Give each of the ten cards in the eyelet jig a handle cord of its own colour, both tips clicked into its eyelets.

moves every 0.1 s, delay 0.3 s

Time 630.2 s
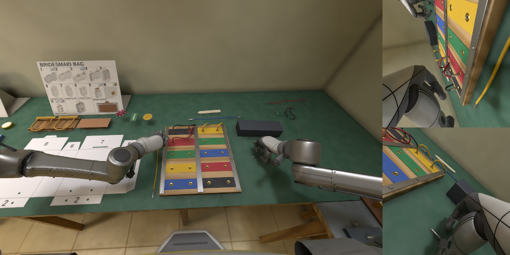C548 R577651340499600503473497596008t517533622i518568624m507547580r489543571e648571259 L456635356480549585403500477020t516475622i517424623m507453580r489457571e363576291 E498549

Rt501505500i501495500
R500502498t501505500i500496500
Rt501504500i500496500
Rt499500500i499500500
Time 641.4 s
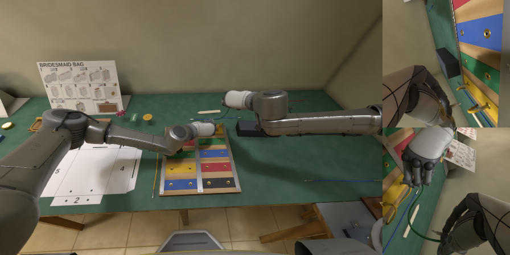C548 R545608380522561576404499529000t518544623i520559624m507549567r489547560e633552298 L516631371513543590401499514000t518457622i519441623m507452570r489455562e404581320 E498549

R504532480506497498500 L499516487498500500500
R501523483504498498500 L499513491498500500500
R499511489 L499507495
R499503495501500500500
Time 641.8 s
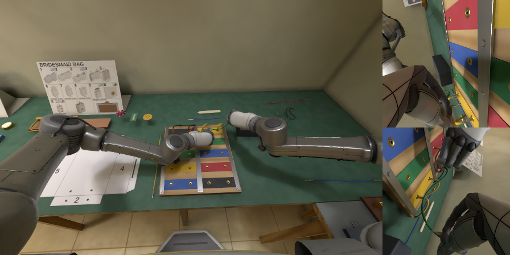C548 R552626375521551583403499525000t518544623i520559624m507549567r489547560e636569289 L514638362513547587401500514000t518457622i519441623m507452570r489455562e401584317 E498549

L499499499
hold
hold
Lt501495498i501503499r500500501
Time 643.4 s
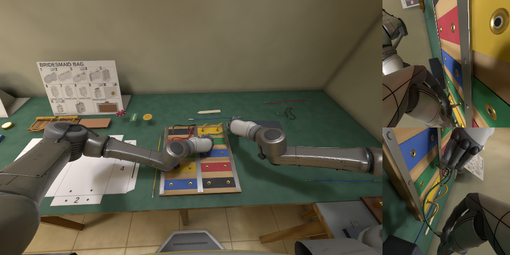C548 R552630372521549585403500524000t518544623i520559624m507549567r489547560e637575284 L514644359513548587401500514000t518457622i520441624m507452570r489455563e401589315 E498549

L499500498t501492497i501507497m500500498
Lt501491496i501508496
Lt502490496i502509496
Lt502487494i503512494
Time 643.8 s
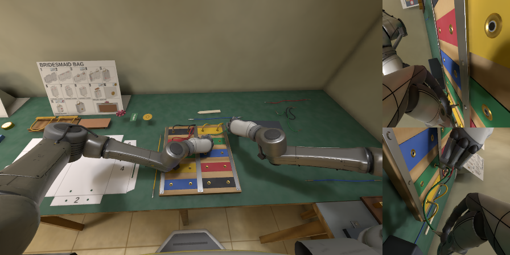C548 R552630372521549585403500524000t518544623i520559624m507549567r489547560e637575284 L513644359513548587401500514000t518457622i519441624m507452569r489454561e401590315 E498549

L499500500t503478489i504520488m500500501r500500501
Lt504472483i505527480
Lt504472483r500500499
L499499500t504471483i505529478m500499499
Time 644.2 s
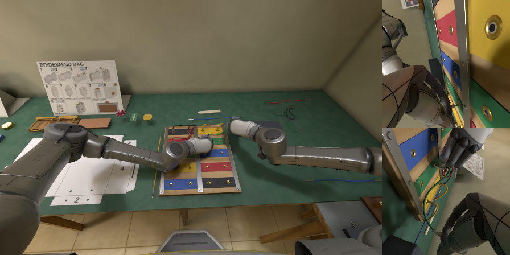C548 R552630372521549585403500524000t518544623i520559624m507549567r489547560e637575285 L514644359513548587401500514000t519456622i522441624m507452568r489454561e401590315 E498549

L499500500t504471483i506528479
L499501500t504471482
L499503499t504470482
L499505499t504470482i506527480
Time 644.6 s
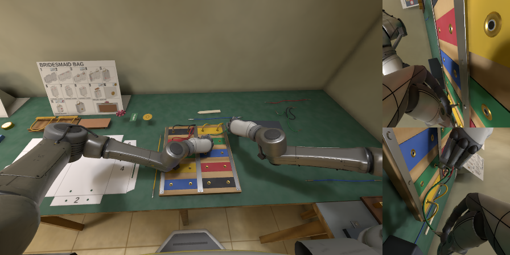C548 R552630372521549585403500524000t518544623i520559624m507549567r489547560e637575284 L513644359513548587401500514000t519456622i520441624m507451568r489454560e401590315 E498549

L499507499t504470482
L499508498t504470482
L499509498t504470481
L499509499t504470481
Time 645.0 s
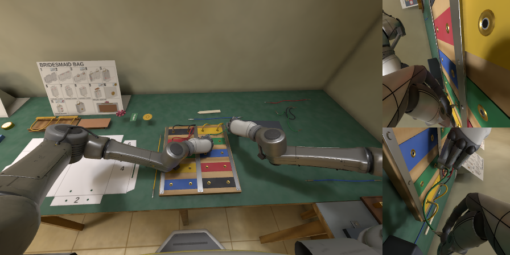C548 R552630372521549585403500524000t518544623i520559624m507549567r489547560e637575285 L514645359513548587401500514000t518456623i519442624m507451568r489454560e401591314 E498549

Lt504470482i507527479
Lt504470482
Rt503510495i501492496 L499505499t504470482
Lt504470482
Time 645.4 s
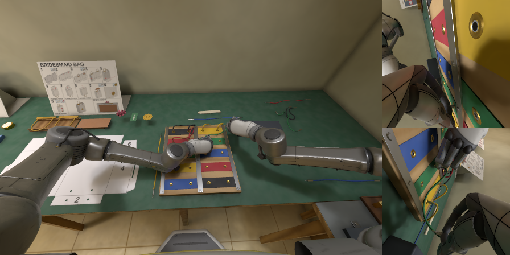C548 R552630372521549585403500524000t518544623i520559624m507549567r489547560e637575285 L514647360513548587401500514000t518457623i519442624m507451568r489454560e401593314 E498549

Lt504470482
Lt504470482
Lt503477488i505522486
L499503499t501492497i502508496
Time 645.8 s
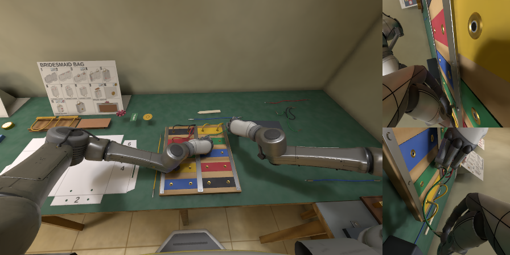C548 R552630373521549585403500524000t518544622i520559624m507549567r489547560e637575285 L514647360513548587401500514000t518457623i519442624m507451568r489454560e401593314 E498549

L499502499t500501500i500499500
L499501499
R498499499 L498498498t500501500i499499500
R491500494 L497493492t500501500i500498500
R482503488 L493489486t499503500i499496500e494490502
R473505483 L483485489t499507500i499493500m500501503r500501503e485485500
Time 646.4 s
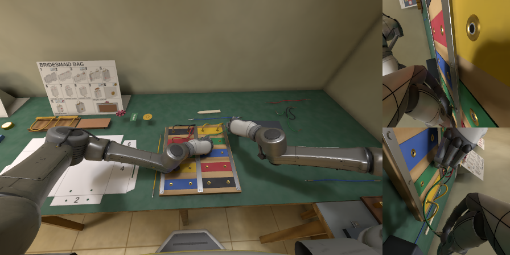C548 R552630372521549585403500524000t518544622i520559624m507549567r489547560e637575285 L513647359513548587401500514000t518458623i519441624m507451568r489454560e401593313 E498549

R467507480 L474482495t499509500i499491500m500502507r500502506
R469513481 L468482501t498511500i499490500m500502508r501503507
R474517484 L468483503t498511500i499490500m500501508r500501507
R482519489e486520506 L473485504r500500505
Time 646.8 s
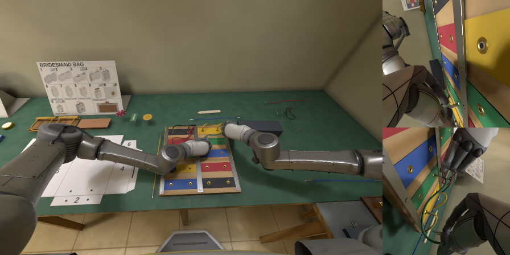C548 R542633366521549585403500524000t518544622i520559624m507549567r489547560e633581288 L507642355513548587401500514005t517464623i518434624m507452571r489455563e394587313 E498549

R488516493 L480488503m499500503r500500503
R494509497 L489493501
R498503498 L496497500r500500501
hold
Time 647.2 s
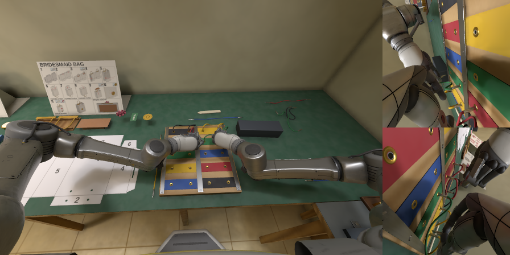C548 R534640362521548585403500524000t518544622i520559624m507549567r489547560e628590290 L496636357513548587401500514020t516474623i517424624m507453579r489456570e384581309 E498549

Lm500500501
hold
hold
R500502497
R499505496
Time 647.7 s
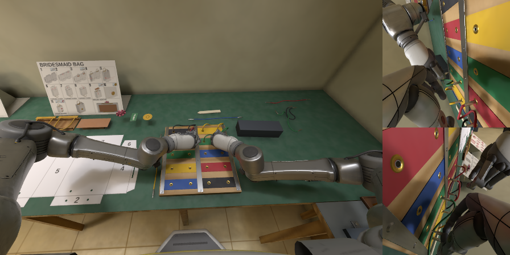C548 R534641362521549585403500524000t518544622i520559624m507549567r489547560e627590290 L495635357513548587401500514020t515475623i517424624m506454580r489456571e383580309 E498549

R499506497
R500504498
R500503498
R500503497
R500502496
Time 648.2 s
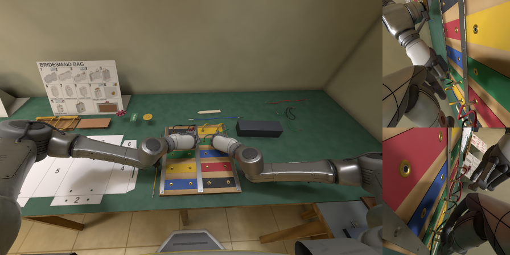C548 R534643361521549585403500524000t518544622i520559624m507549567r489547560e627592289 L495635357513548587401500514020t515475623i517424624m506454580r489456571e383580309 E498549

R500502496
hold
R500500498
hold
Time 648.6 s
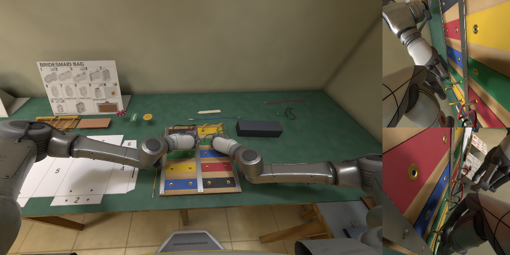C548 R534644360521548585403500524000t518544622i520559624m507549567r489547560e627593288 L495635357513548587401500514020t515475623i517424624m506454580r489456571e383580309 E498549

hold
Rt504513494i502489494m500500501r500500501
Rt505522489i504480488m500500502
R500499500t505529483i505474481
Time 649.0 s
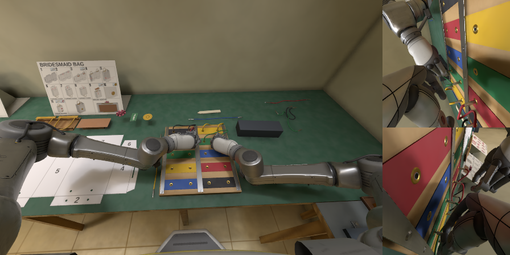C548 R534644360521549585403500524000t518544622i520559624m507549567r489547560e627593288 L495635357513548587401500514020t515475623i517424624m506454580r489456571e383580309 E498549

Ri505473480m499500500
R500500500t506530481
R500501500t506530481m500500499
R500504499t506530481r500500499
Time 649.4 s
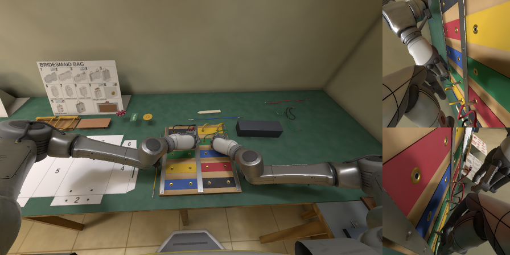C548 R534644360521549585403500524000t518544623i519559624m507549569r489547561e627593288 L495635357513548587401500514020t515475623i517424624m506454580r489456571e383580309 E498549

R500506499
R500507499
R500507499
R500508499
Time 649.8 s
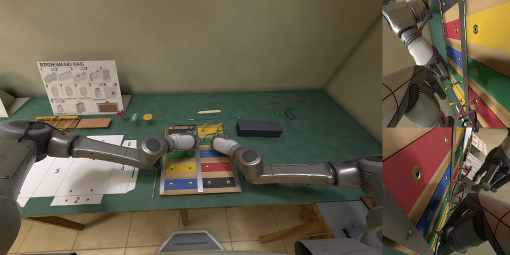C548 R534645360521548585403500524000t519544623i519559624m507549568r489547561e627593288 L495635357513548587401500514020t515475623i517424624m506454580r489456571e383580309 E498549

R500509499
Rt504530483i506472480
Rt504530482
Rt504530482
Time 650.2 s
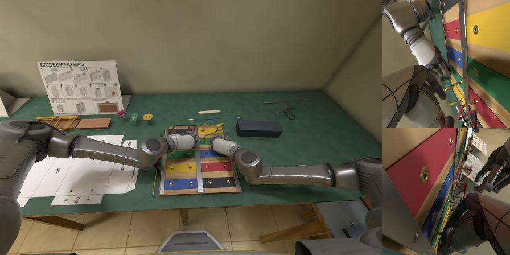C548 R534646361521548585403499524000t519544623i519559623m507549568r489547560e627595288 L495635357513548587401500514020t515475623i517424624m506454580r489456571e383581309 E498549

Rt504530482
Rt504530482
Rt504530482
Rt503524488i505478486 L497499500t500501500i500499500
R501506499t501508497i502492496 L487494500502499500500
R501505499t500499500i500501500 L475488499504499500500e479491487
R500502499 L464483498506498499500e470488479
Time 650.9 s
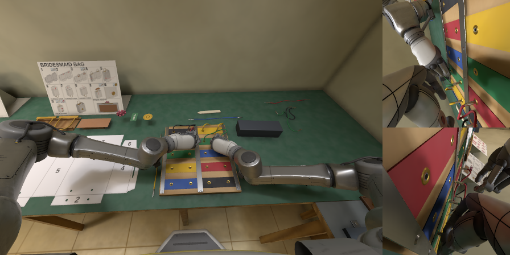C548 R534646361521548585403499524000t518543623i519558623m507549568r489547560e627595288 L495635357513548587401500514020t515475623i517424624m506454580r489456571e383581309 E498549

R500497497t500499500 L460481498506498499500e467489473
R498488489t500498500i500501500 L464483498506498499500e471492473
R496478483t499497500i499503500 L472487498505499500500
R495465488499502501500t499493500i499507500m500499503r500499503e502486509 L484492499503499500500
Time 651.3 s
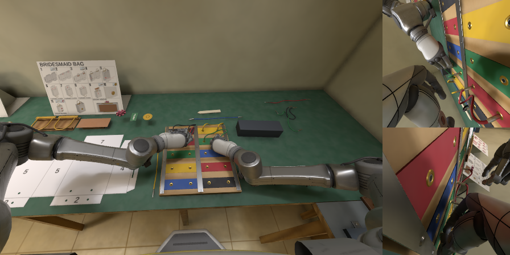C548 R534647360521549585403500524000t518543623i519559623m507549568r489547560e627595287 L484630357511543590401500512022t515476623i517423624m506453580r489456571e375577303 E498549

R494459498498504503500t499491500i499510500m500499506r500499505e499482516
R491469510495508506500t498489500i498511500m500500506r500499507 L500500500
R488485517493512509500t498489500i498510500m500500507r500499506
R486495519492514510500i499506500m500500506r500499505
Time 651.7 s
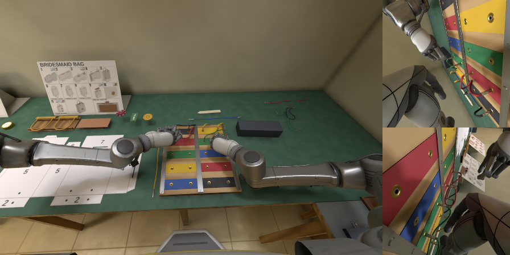C548 R532637356521550584403499525002t517538623i519565623m507548570r489546561e628592288 L474625357510538592401500511022t515476623i517423624m506453580r489456571e366574295 E498549

R486497518492514511500r500498504
R487497518492514511500m499500503
R488497518492514511500
R488497518492514511500
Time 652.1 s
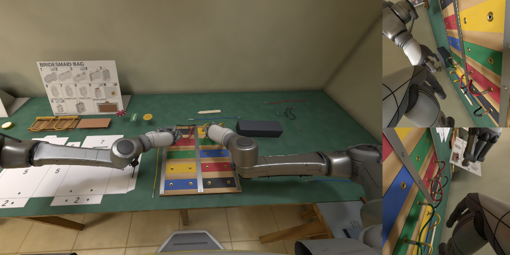C548 R527631363528563572411489544020t516525623i517576623m507548579r489544570e620593297 L474625357510538592401500511022t515476623i517423624m506453580r489456571e366574294 E498549

R488498518492514511500
R488497518493514511500e477506515
R489497518493514511500
R489497518492513510500
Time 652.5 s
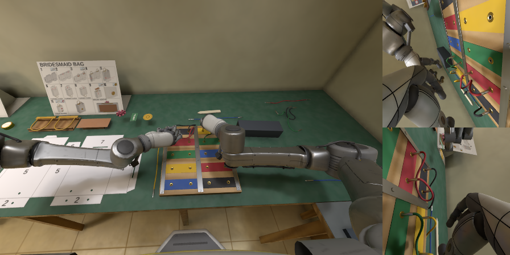C548 R522631370531576558424483563020t515525623i517576623m506547580r489543571e611597303 L474625357510538592401500511022t515476623i517423624m506453580r489456571e366574294 E498549

R490498518492513510500
R490497518492514511500
R489498518492514511500
R489498518492514511500
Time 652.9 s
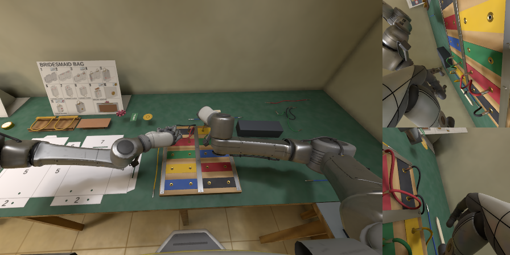C548 R518631377529585544439481577021t515525623i517576623m506547580r489543571e604599307 L474625357510538592401500511022t515476623i517423624m506453580r489456571e366574294 E498549

R490498518493514511500
R490497519493513511500
R489498519492513511500
R488501521492514511500e474499511
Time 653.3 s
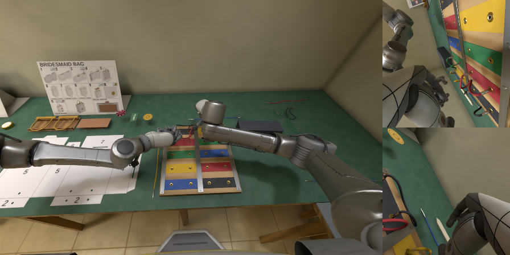C548 R513631385520594526462483591021t515525623i517576623m506547580r489543571e592602312 L474625357510538592401500511022t515476623i517423624m506453580r489456571e366574294 E498549

R488507522493514510500
R487517525494512509500
R486527525495510508500
R488527521497507506500
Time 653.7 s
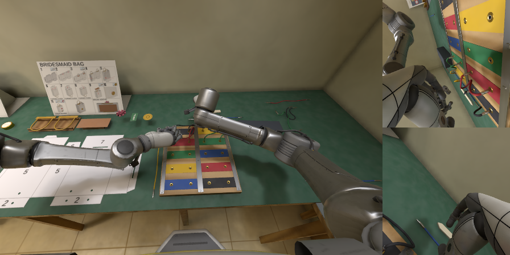C548 R508632393510599513480490597021t515525623i517576623m506547580r489543571e584602315 L474625357510538592401500510022t515476623i517423624m506453580r489456571e366574294 E498549

R491523515498505504500
R496513507
hold
hold
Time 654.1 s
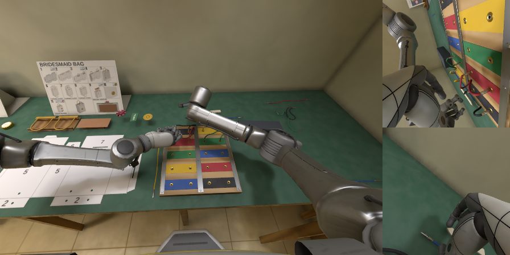C548 R502643402501600503495497600021t515525623i517576623m506547580r489543571e571604318 L474625356510538592401500510022t515476623i517423624m506453580r489456571e366574294 E498549

hold
hold
hold
L502499499
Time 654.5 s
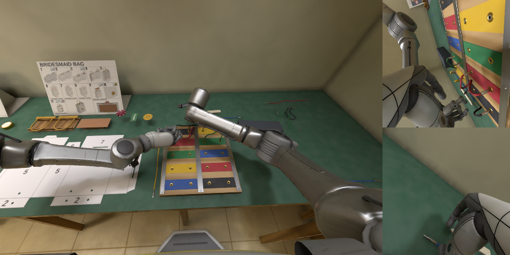C548 R501644403500600504495496600021t515525623i517576623m506547580r489543571e570605317 L474625356510538592401500511022t515476623i517423624m506453580r489456571e366574294 E498549

R502499500 L502499500
hold
hold
hold
R500505498t501504500i501497500
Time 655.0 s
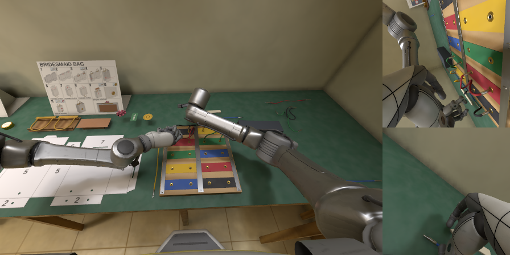C548 R502645403500600504495496600021t515525623i517576623m506547580r489543571e570605317 L474625357510538592401500511022t515476623i517423624m506453580r489456571e366574294 E498549

R499512498t501506500i501495500
R499516498
R499516499500500501500t501506500i500495500
R499515499t501505500i500495500
R500513499t501506500i500495500e498502499
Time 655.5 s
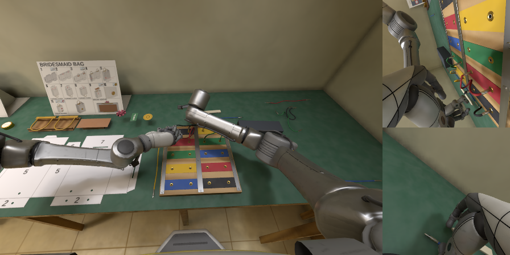C548 R501648403501600504495496600015t516529623i518573624m506547580r489543571e569606316 L474625357510538592401500511022t515476623i517423624m506453580r489456571e366574294 E498549

R501509498t501506500i500495500
R502506499t501505500i501495500
Rt501506500i501495500
Rt501505500i501495500
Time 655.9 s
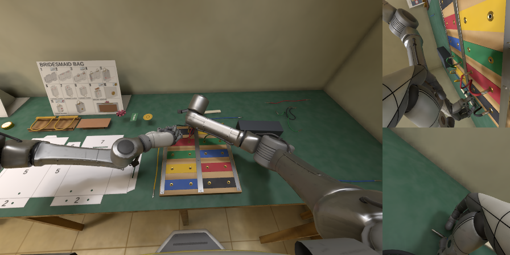C548 R501654403500600503495497600006t517536623i518568624m506547580r489543571e568608315 L474625357510538592401500511022t515476623i517423624m506453580r489456571e367574294 E498549

Rt501505500i500495500
Rt501504500i500495500
Rt500501500
Rt500502499i500498499
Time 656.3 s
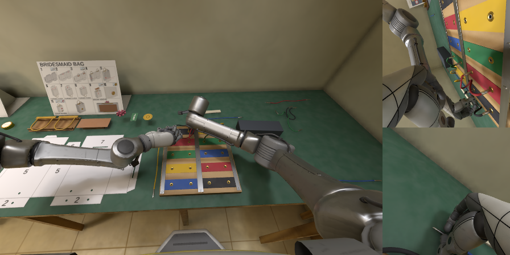C548 R501655403500600504495496600000t518543622i519563624m506547580r489543571e568608316 L474625357510538592401500511022t515476623i517423624m506453580r489456571e366574295 E498549

Rt500505498i500496498m500500498r500501498
Rm500500496r500500497
Rr500500497
Rm500500497r500500497
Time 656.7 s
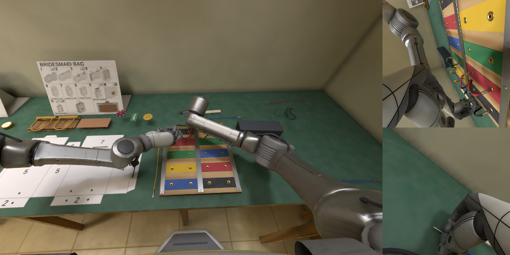C548 R501655403500600504495496600000t519544622i519561623m506547580r489543571e568608315 L474625357510538592401500511022t515476623i517423624m506453580r489456571e366574295 E498549

Rt500505498m500500497r500501498
Rt500505498r500501498
hold
hold
